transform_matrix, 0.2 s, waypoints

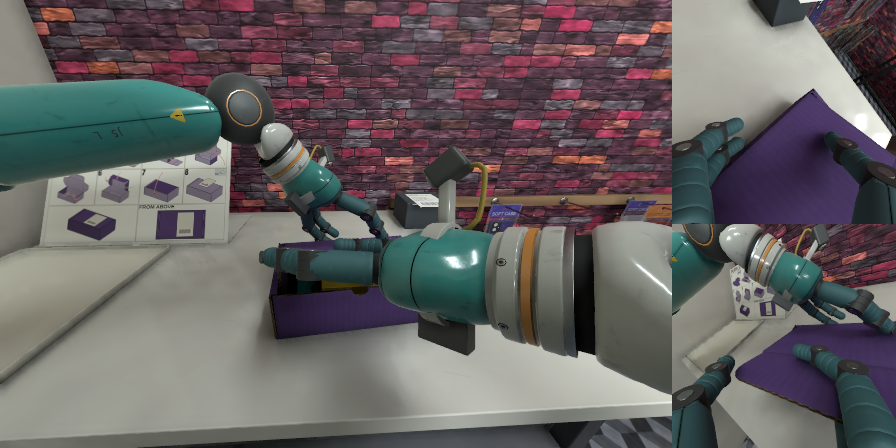R 404 24 128, 64 71 -31, 63 -71 -32, 64, tips 0 -64 146, 12 17 147, -12 17 147. L 543 1 87, 30 -55 -78, -54 -77 34, 88, tips 0 53 145, 12 -52 147, -12 -52 146. Base. Camera 201 6 251, 92 6 -39, 7 -100 0
right matrix: 0.443 0.628 0.639 0.404 -0.012 -0.709 0.705 0.024 0.896 -0.320 -0.307 0.128; gripper: 0.064; thumb: 0.000 -0.064 0.146; index: 0.012 0.017 0.147; middle: -0.012 0.017 0.147
left matrix: 0.787 -0.539 0.302 0.543 -0.317 -0.772 -0.551 0.001 0.530 0.337 -0.778 0.087; gripper: 0.088; thumb: 0.000 0.053 0.145; index: 0.012 -0.052 0.147; middle: -0.012 -0.052 0.146
base: 0.000 0.000 0.000

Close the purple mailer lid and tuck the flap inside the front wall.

right matrix: 0.442 0.626 0.643 0.384 -0.018 -0.710 0.704 0.016 0.897 -0.323 -0.302 0.134; thumb: 0.000 -0.064 0.147; index: 0.012 0.018 0.147
left matrix: 0.788 -0.534 0.308 0.543 -0.313 -0.777 -0.546 0.001 0.531 0.334 -0.779 0.088
